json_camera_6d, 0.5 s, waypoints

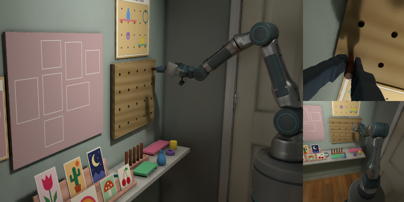R 42 -175 1900, -89 -10 44, -45 17 -88, 14. Base. Camera 665, 2 -98 -19
{"arm": {"position": [0.042, -0.175, 1.900], "rotation": [-0.018, 0.981, 0.194, -0.452, 0.165, -0.877], "gripper": 0.014}, "base": [0.000, 0.000, 0.000]}

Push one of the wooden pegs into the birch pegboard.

{"arm": {"position": [0.040, -0.175, 1.900], "rotation": [-0.021, 0.980, 0.197, -0.450, 0.167, -0.877], "gripper": 0.027}, "base": [0.000, 0.000, 0.000]}
